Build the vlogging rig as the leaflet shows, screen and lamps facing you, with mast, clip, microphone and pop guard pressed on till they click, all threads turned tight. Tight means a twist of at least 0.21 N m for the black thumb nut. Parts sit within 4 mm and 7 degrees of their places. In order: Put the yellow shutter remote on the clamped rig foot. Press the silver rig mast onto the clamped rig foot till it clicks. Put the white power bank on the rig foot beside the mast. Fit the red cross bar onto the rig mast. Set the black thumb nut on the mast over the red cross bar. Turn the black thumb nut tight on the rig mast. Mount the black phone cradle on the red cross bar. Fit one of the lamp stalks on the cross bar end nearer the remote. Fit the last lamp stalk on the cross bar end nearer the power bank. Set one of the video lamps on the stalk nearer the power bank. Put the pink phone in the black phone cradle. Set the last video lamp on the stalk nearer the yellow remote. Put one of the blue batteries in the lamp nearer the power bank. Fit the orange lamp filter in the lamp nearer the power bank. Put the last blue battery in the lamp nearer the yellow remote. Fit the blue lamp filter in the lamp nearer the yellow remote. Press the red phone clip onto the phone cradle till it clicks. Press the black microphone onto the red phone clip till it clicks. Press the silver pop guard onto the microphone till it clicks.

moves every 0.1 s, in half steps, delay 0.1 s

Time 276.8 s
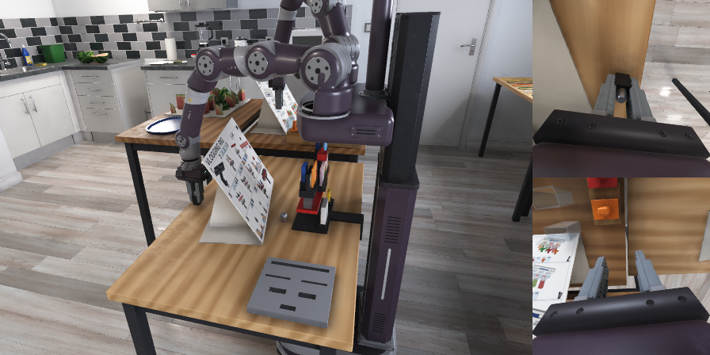C526 R512595626500600499488499401043e532477597 L435646514501600500408501539021e465529498

L503406497
L510386499
L520376499
L528372499499498498500
L537374500500496497500
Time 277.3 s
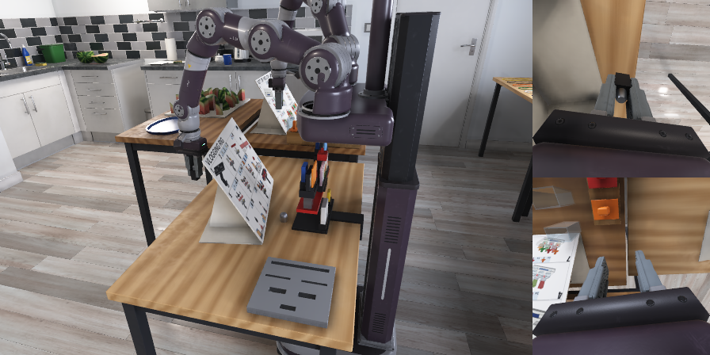C526 R512595626500600499488499401043e532477597 L437619514500600500408500539021e469506496

L543376501500496497500
L545376501499496498500
L548378501499496498500
L554382502500494497500
L565394503
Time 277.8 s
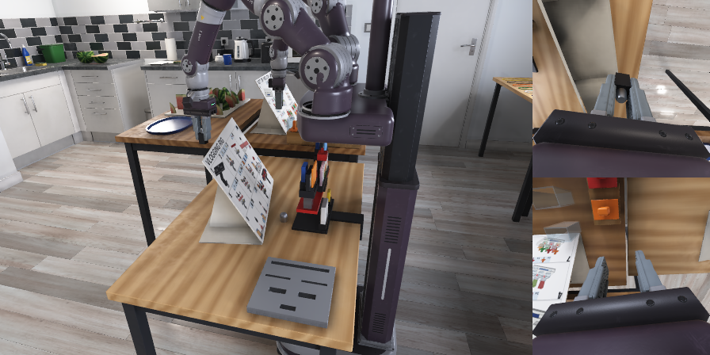C526 R512595626500600499488499401043e532477597 L448587515500600500406500535021e484478492

L578412502500496497500
L592448503499496498500
L605484506499496498500
L616510507500496497500
L624522505502496499500
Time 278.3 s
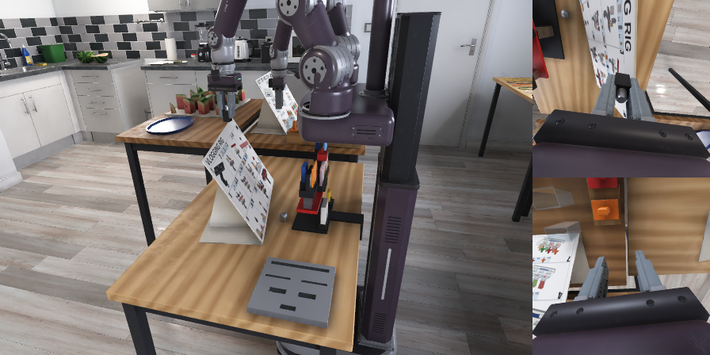C526 R512595626500600499488499401043e532477597 L471573516500600500405500531021e503462488

L627528505502494499500
L626530503502494499500
L618532503500496497500
L603534501500496497500
L568534500
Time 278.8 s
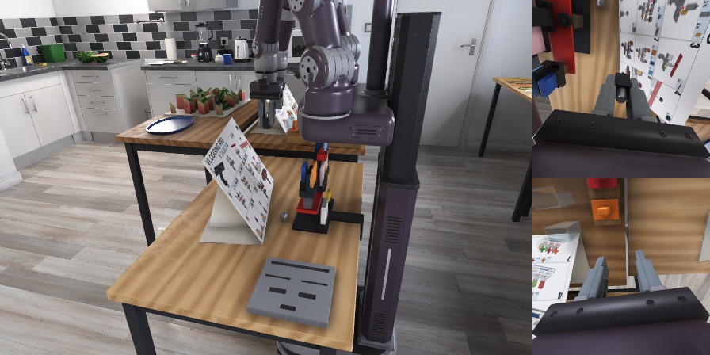C526 R512595626500600499488499401043e532477597 L502581517499600499404499527021e516460492

L536530499
L514518498
hold
hold
hold
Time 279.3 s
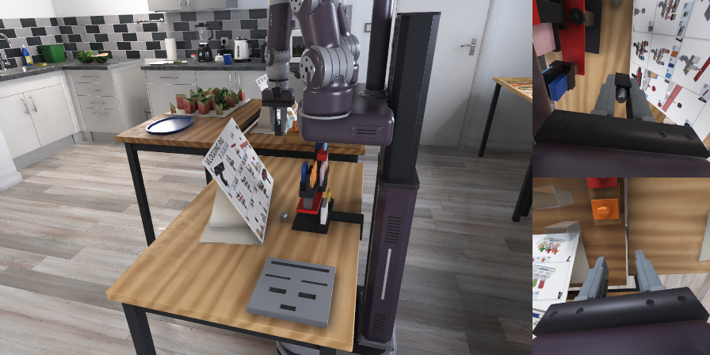C526 R512595626500600499488499401043e532477597 L509586517500600500403500526021e518462498

B497501500
B487506500
B472512501
B459518501
B450522501
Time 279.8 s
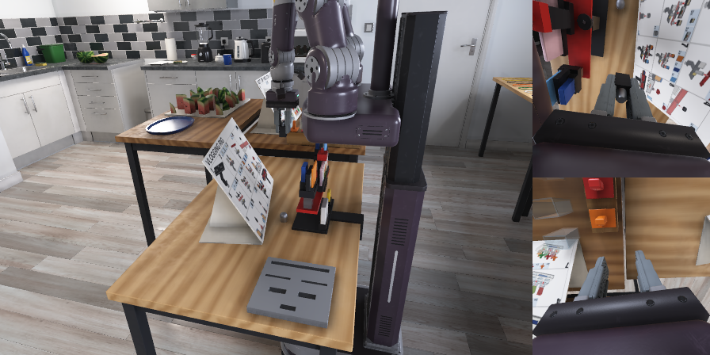C526 R517595622500600499488499401043e537477593 L514586513501600499403501526021e523462494

B447524501
R499500498 B447523501
L494500502 B453520501
B463516500
B476510500
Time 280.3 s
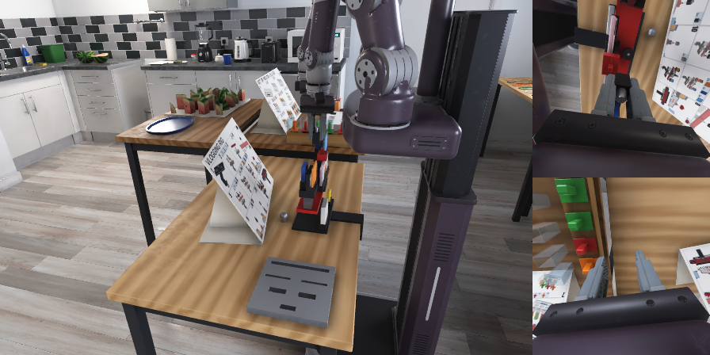C526 R541594602499600499489499401043e559477575 L538586493500600500403500526021e545462476

hold
hold
hold
hold
hold
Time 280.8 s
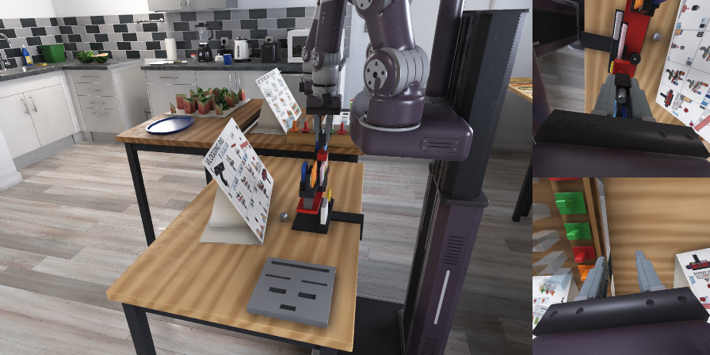C526 R543595600500600499489499401043e564477571 L541586492501600500403501526021e550462472

hold
hold
hold
hold
hold
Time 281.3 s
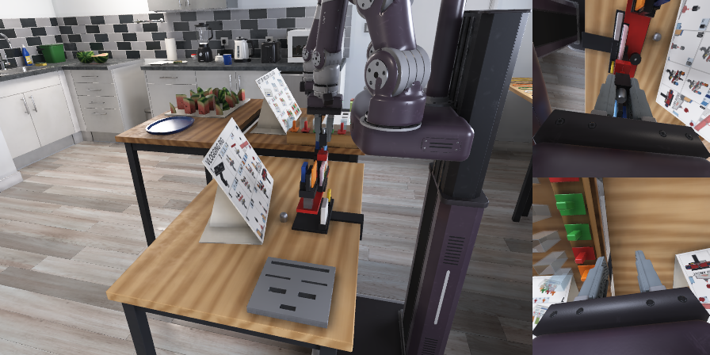C526 R544595600500600499489499401043e564477571 L541586491500600500403500526021e550462472

hold
hold
hold
hold
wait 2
L500500497
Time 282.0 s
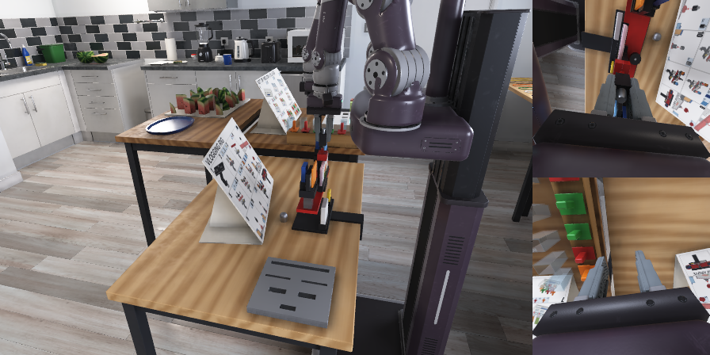C526 R544595600500600499489499401043e564477571 L541586491500600500403500526021e550462472

L499504498
L500508500
L502508499
L502508499
Re498500501 L500510497e497512503
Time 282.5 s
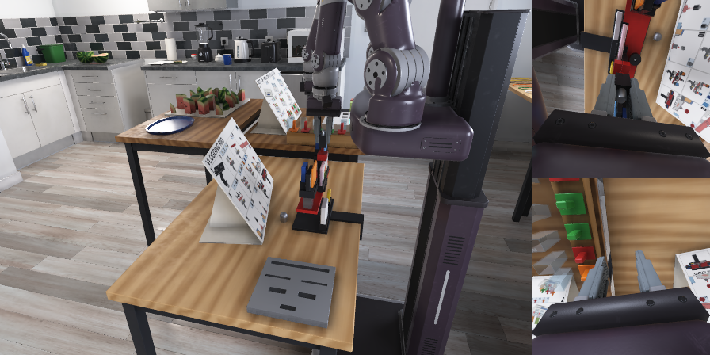C526 R544595600500600499489499401043e564477571 L541588491500600500403500526021e550463473

L500510497e498512501
L502510496
L500510497
L502510499
L502510499
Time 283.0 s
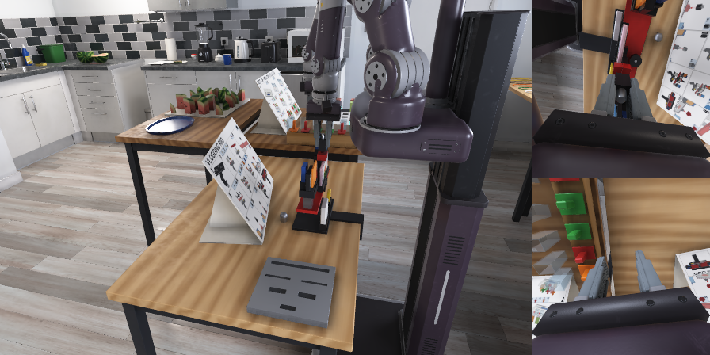C526 R544595600500600499489499401043e564477571 L541591491500600500403500526021e549466475

L500510497
L500510497
L500514497
L500518497
L500522497
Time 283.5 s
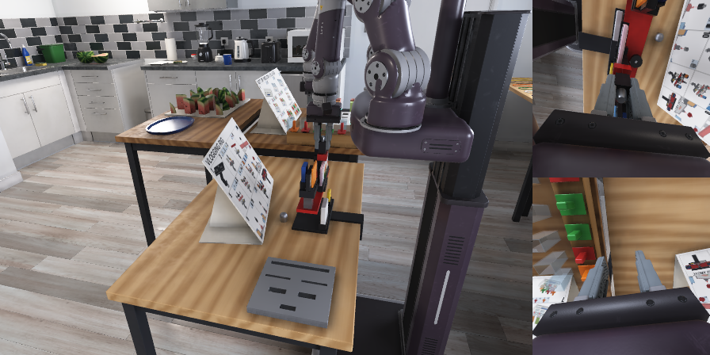C526 R544595600500600499489499401043e564477571 L541592491500600500403500526021e548467476

L500524497
L499500498
hold
hold
hold
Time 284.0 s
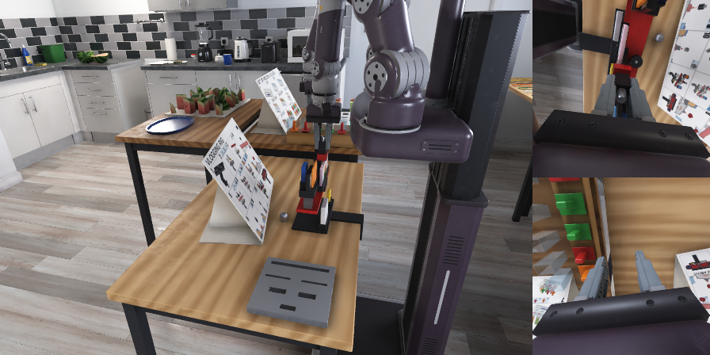C526 R544595600500600499488499401043e564477571 L541592491501600500403501526021e548467476

hold
hold
hold
hold
hold
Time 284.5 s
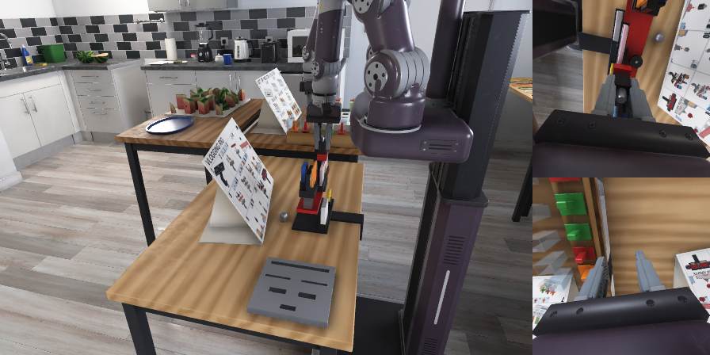C526 R544595600500600499489499401043e564477571 L541592491501600500403501526021e548467476

hold
L500498497
hold
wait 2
L502498499500500500525
hold
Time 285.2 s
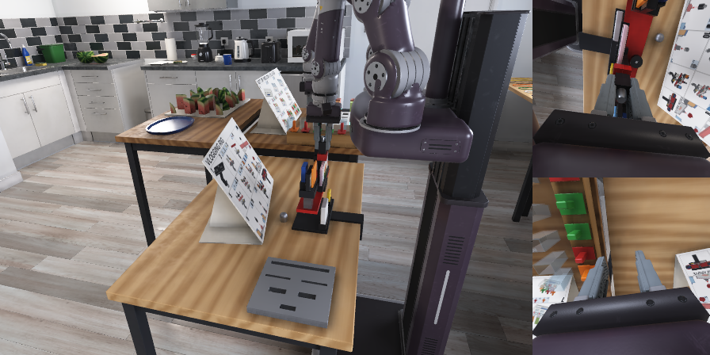C526 R544595600500600499489499401043e564477571 L541592491501600500403501526021e548467476

hold
L500500497
R500500494500498500500 L500496497
R497502481500494500500 L500484497
R492506462500488500500 L502466496e516476466
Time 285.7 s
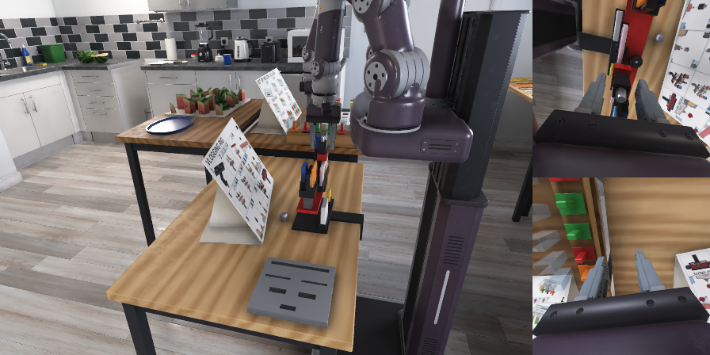C526 R544595600500600499489499401043e564477571 L541592492501600500403501526046e548467476

R484510435500480500500e491500489 L501440492497500497500e529466439
R477514410501470502500e469494466 L495424481488498492500
R471520388501462502500e460498453 L481428453468492477500
R466524379500458500500e455506444 L468446428455480468500
R465526378500458500500 L449472412468460475500
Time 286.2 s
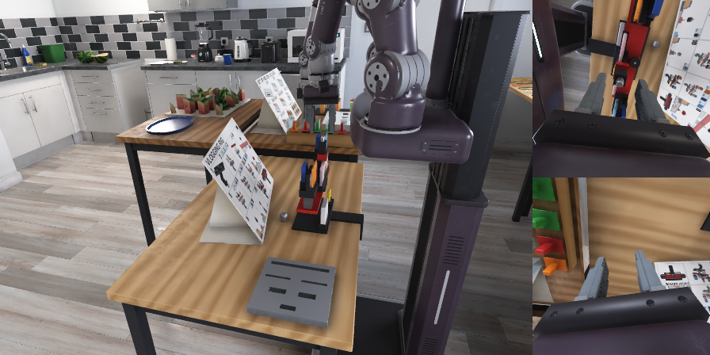C526 R539598581500600500511500401043e557476563 L539577487508599490403510523046e552459464

R465526375500456500500 L435490403487444490500
R466524372498456501500 L432502395496436498500
R469522370498456501500 L434506393497434503500
R468522372498458501500 L432508398497436503500
R468524372497456500500 L429508400497436505500
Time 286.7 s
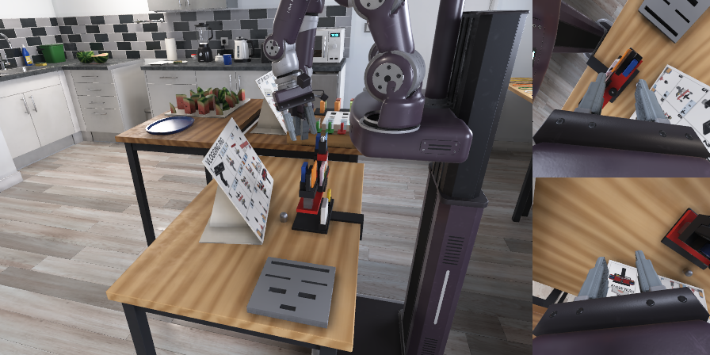C526 R529606550500600500548500412043e544480544 L522574463527595486406523474046e538460453

R465524375498456501500 L428508401497436513500
R465524375498458501500 L427508404497438524500
R467524374498458501500 L434506415497448534500
R468524372498456501500 L446504430497462539500
R468522375498456501500 L463502453496480532500
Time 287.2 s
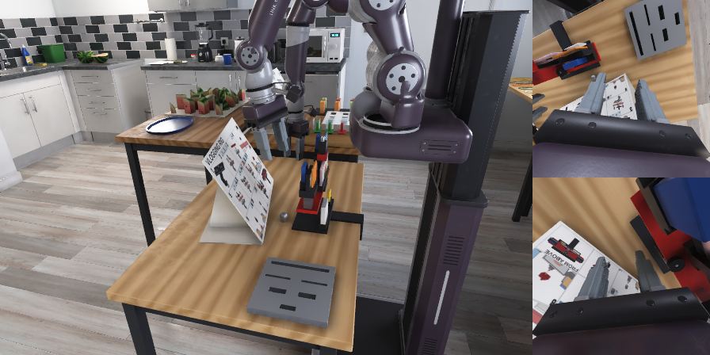C526 R520613517500600500578500437043e535487519 L503576439517599500431512428046e532461437

R469530380497458500500 L477500472497494521500
R470550390497462500500 L488500489
R475570408497468500500 L497500497
R484586438497478503500
R493588467497488503500
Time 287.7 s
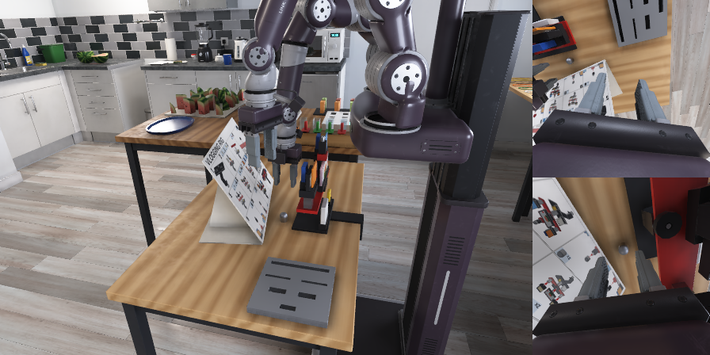C526 R512624488501600501595499469043e532501497 L497577432501600500437500422046e534460433

R498568486
R500542497
R501518502498500501500
R501504502
hold
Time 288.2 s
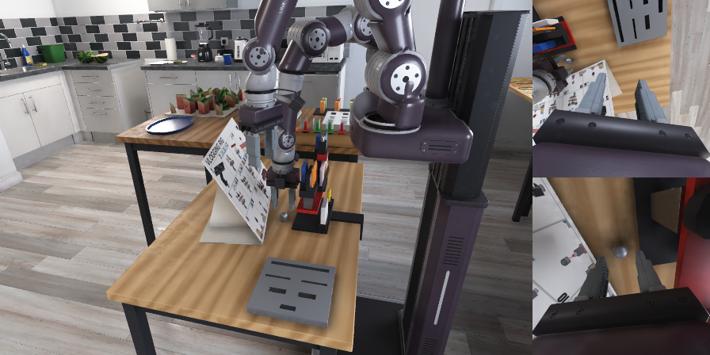C526 R511640484500600500597499474043e529515493 L497577432501600499437500422046e534460433

hold
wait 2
L504498505
L502498506
hold
L503498503
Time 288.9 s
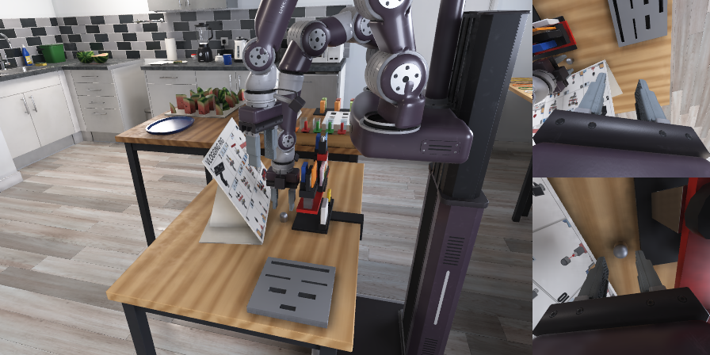C526 R511640484500600500597500474043e529515493 L497577432501600499437500422046e534460434

hold
hold
R501510502 Le487494497
R501524502
R503542503
R503550503500498500500
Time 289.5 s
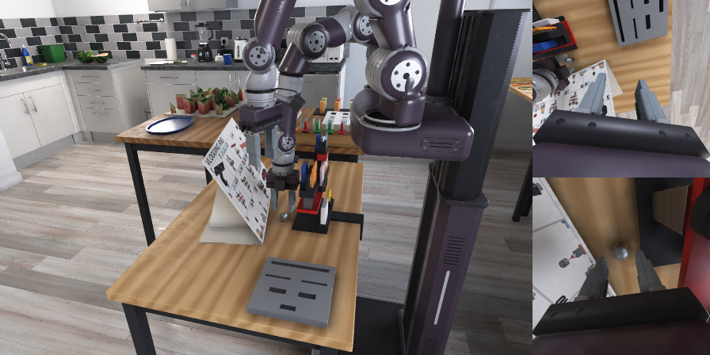C526 R511642484500600500597500474043e528518493 L497577432501600499437500422046e532459434

R501540502
R501526502
hold
R501502502
hold
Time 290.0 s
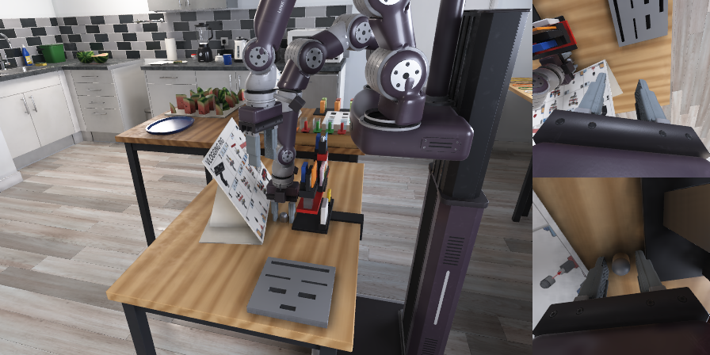C526 R511651484501600500597499475043e527527493 L497577432501600499437500422046e532459434

R503498500501500502460
R503498500501500502460
R501498502498500501460
R501498502
hold
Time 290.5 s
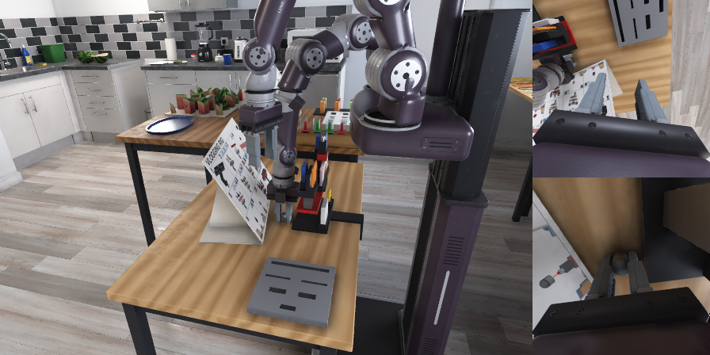C526 R511651484500600500597500475024e527527492 L497577432501600499437500422046e532459434

hold
hold
hold
R501484502
R501464502
R503432500
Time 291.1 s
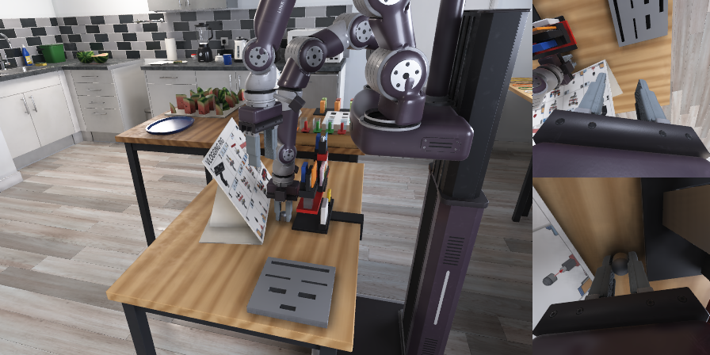C526 R511649484500600499597500475024e527525493 L497577432501600499437500422046e532459434

R503404500
R503384500
R501374502
R503368503
R507368502
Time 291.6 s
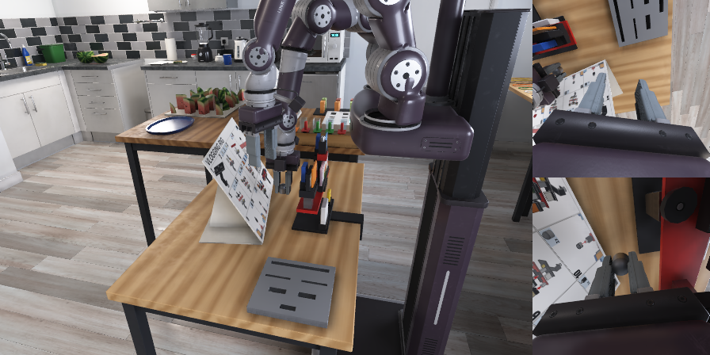C526 R511622484499600499597501475024e532502495 L497577432501600500437500422046e532459434

R517370504
R529372507
R553382513
R571392516
R588406520
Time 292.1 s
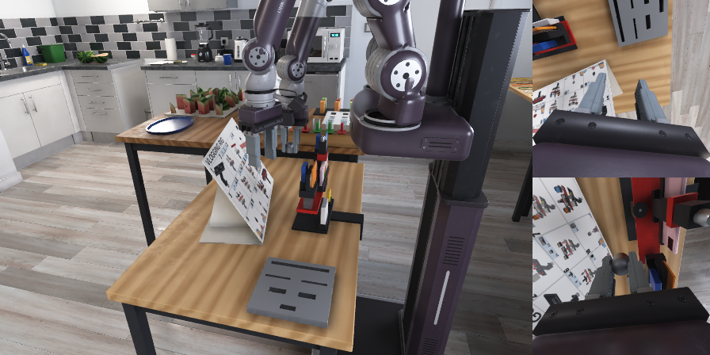C526 R518589485499600499597501475024e548474502 L497577432501600500437500422046e532459434

R599424524
R592456522
R576484519
R547508513
R522518505 L500500500
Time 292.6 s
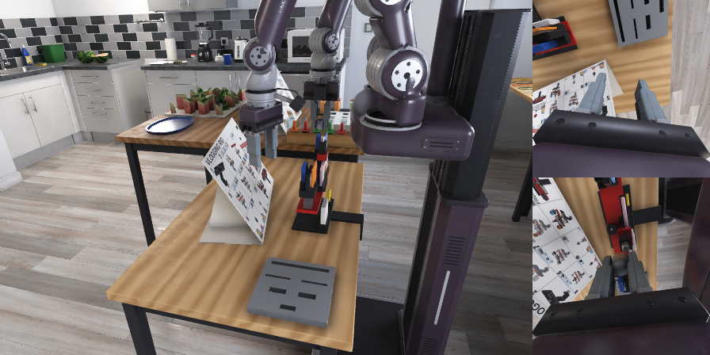C526 R540577490499600500597501475024e569460510 L497577432501600499437500422046e532459434

R508518501
R503512500
hold
hold
hold
R501500502
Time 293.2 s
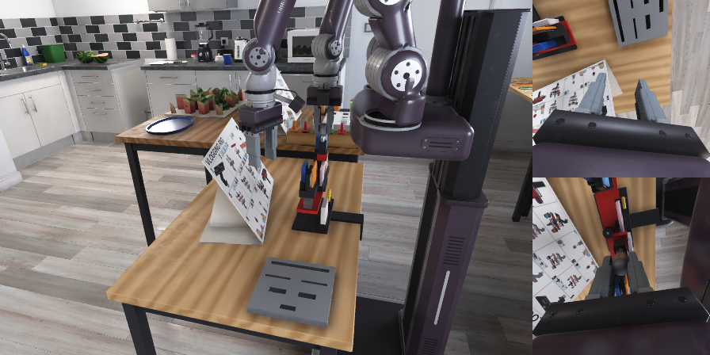C526 R541580490500600500597500475024e568461509 L497577432501600499437500422046e532459434

R501504502499498498500
R501508502
R501508502
R501508502
R501510502
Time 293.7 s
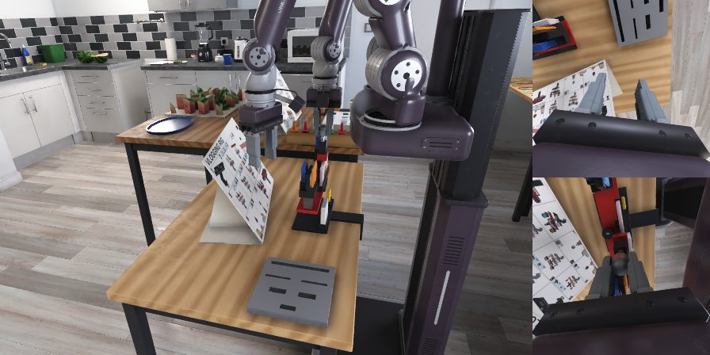C526 R541582491500600499597499476024e567462508 L497577432501600499437500422046e532459434

R501510502
R503510500
R503510500
R501510502
R501510502
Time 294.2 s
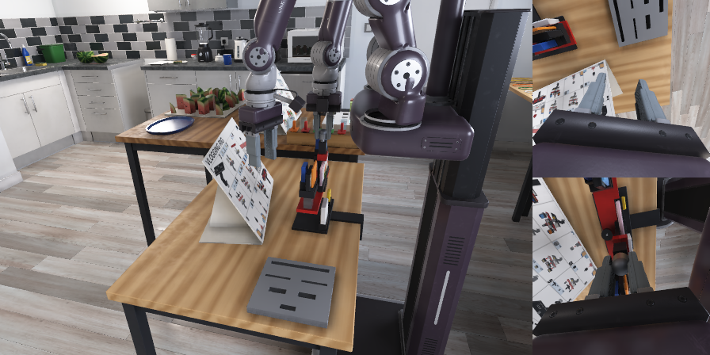C526 R541585491501600499597499476024e565464507 L497577432501600499437500422046e532459434

R501510502
R503510500
R503510500
R501514502
R501518502
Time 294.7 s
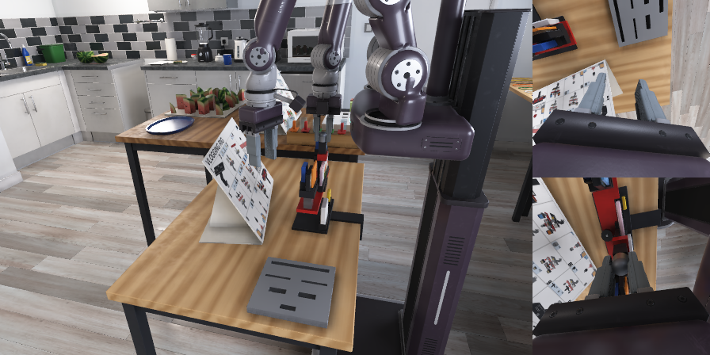C526 R541586490500600499597500476024e563465506 L497577432501600499437500422046e532459434

R501522502
R501526502
R501526502
hold
R498500501500500500500
